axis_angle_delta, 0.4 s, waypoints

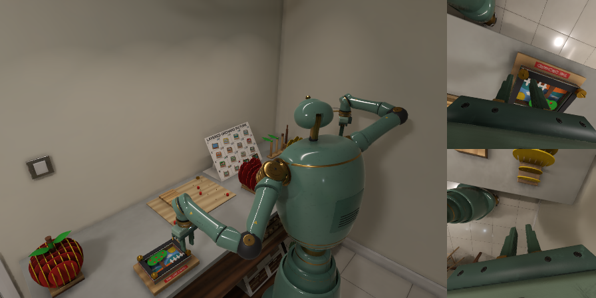R 315 -512 289, 0 0 -100, 61 -79 0, 18. L 157 607 100, 1 0 -100, -34 94 0, 34. Base. Camera -654 886 952, 78 -45 -44, -51 -86 -2

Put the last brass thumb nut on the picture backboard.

right position: 0.0 0.0 0.0
left position: 6.7 -3.7 3.1; rotation: 0.21 -0.74 -0.64 3.8
base: 0.0 0.0 0.0
